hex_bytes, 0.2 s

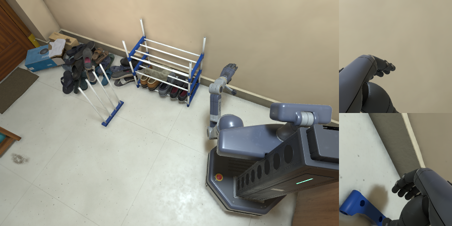R 1129 1488 513, 41 90 -13, 29 0 96, 49, tips 15 15 124, 21 79 126, 4 79 125, -12 80 121, -27 82 109. L 367 1075 866, 37 77 53, -45 64 -62, 96, tips 15 12 123, 21 -104 125, 4 -106 125, -12 -107 121, -28 -103 103. Base. Camera 1586, -5 88 48, 100 5 0

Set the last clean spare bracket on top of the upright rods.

80D7D79287FC7FD8107C3800800800800800800800800800800800800800800800800800800800800800000800800800800800800800800800800800800800800800800800800
